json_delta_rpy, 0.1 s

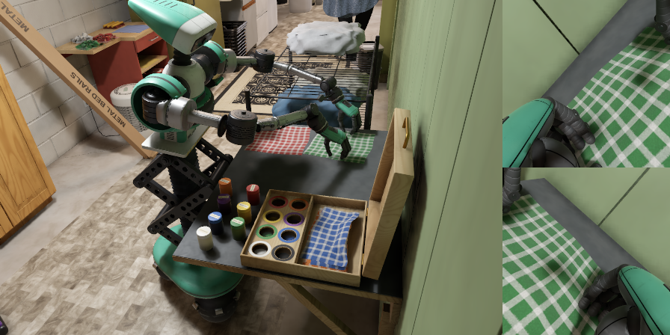R 619 91 16, 4 4 -100, 99 13 5, 32, tips 15 22 124, 21 69 125, 4 68 125, -13 65 122, -28 67 109. L 647 288 16, 4 -4 -100, -93 36 -5, 24, tips 15 -27 124, 21 -65 125, 4 -67 125, -13 -64 122, -28 -66 109. Base. Camera 725 -1253 837, -28 79 -55, 96 28 -8

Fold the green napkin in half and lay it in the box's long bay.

{"right": {"position": {"x": 0.3, "y": -0.2, "z": 0.2}, "grip": 0.15, "thumb": {"thumb_x": -0.1, "thumb_y": -3.6, "thumb_z": 0.7}, "middle": {"middle_x": -0.1, "middle_y": -1.6, "middle_z": 0.0}}, "left": {"position": {"x": 0.6, "y": 0.1, "z": -0.2}, "grip": 0.18, "thumb": {"thumb_x": 0.7, "thumb_y": -4.4, "thumb_z": -0.5}, "index": {"index_x": 0.0, "index_y": 3.0, "index_z": -0.6}, "middle": {"middle_x": 0.0, "middle_y": 2.0, "middle_z": -0.1}, "ring": {"ring_x": 0.0, "ring_y": 1.9, "ring_z": 0.0}, "little": {"little_x": -0.1, "little_y": 2.2, "little_z": 0.1}}}
